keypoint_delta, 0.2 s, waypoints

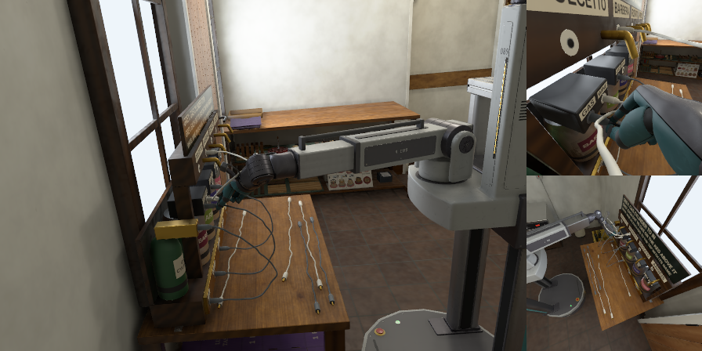R -183 504 1126, -63 78 -4, -6 0 100, 0, tips 15 43 121, 16 59 122, 6 37 80, -8 29 69, -17 31 60. Base. Camera 798, -3 34 94, 100 8 0

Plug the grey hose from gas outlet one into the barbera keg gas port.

R502501500500498484498498517t500478500i499514502m500499504r500502508l500501506 B500500500
